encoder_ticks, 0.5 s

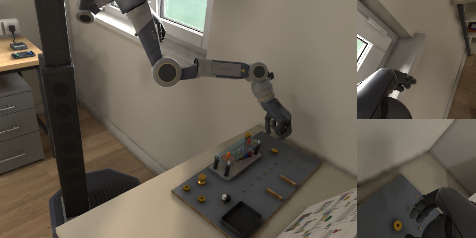R joints 42 35 -30 56 -10 -59 48, 556 -500 95, 1 0 -100, 53 -85 1, 25, tips 16 27 124, 24 67 125, 6 67 126, -10 40 61, -21 39 56. L joints -91 -39 77 137 34 -93 20, 315 177 253, -16 6 -98, -92 34 18, 96, tips 15 12 123, 21 -106 124, 4 -106 125, -13 -107 122, -28 -104 102. Torso joints 733. Base. Camera -163 -1141 671, 39 76 -53, 91 -41 8
2530,2448,1707,2680,1936,1375,2596,25,16,27,124,24,67,125,6,67,126,-10,40,61,-21,39,56,1009,1605,2921,3605,2434,994,2272,96,15,12,123,21,-106,124,4,-106,125,-13,-107,122,-28,-104,102,733,0,0,2048

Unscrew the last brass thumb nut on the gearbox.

2582,2271,1713,2954,1839,1229,2624,25,16,27,124,24,67,125,6,67,126,-9,40,65,-21,39,59,1006,1606,2923,3603,2434,994,2271,96,15,12,123,21,-106,124,4,-106,125,-13,-107,122,-28,-104,102,734,0,0,2048
